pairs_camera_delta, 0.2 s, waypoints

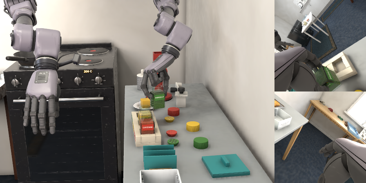R -229 79 1009, 2 95 30, 3 30 -95, 96, tips 15 -12 123, 26 105 124, 5 106 125, -16 106 122, -40 102 103. L 69 7 1304, 12 99 5, 95 -13 28, 38, tips 14 -21 124, 23 -74 125, 5 -74 125, -12 -42 57, -28 -40 51. Base. Camera 1352, -2 -95 -30

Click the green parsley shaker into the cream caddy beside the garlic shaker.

R: position x=+0 y=+0 z=+0 | L: position x=-44 y=-1 z=+13 rotation rx=+0.2 ry=+11.3 rz=+4.2 grip=-15 thumb thumb_x=+4 thumb_y=-37 thumb_z=-13 index index_x=-2 index_y=+20 index_z=-5 middle middle_x=+0 middle_y=+19 middle_z=-7 ring ring_x=+0 ring_y=-1 ring_z=-1 little little_x=+0 little_y=+0 little_z=+0 | base forward=+0 left=+0 turn_left=+0.0
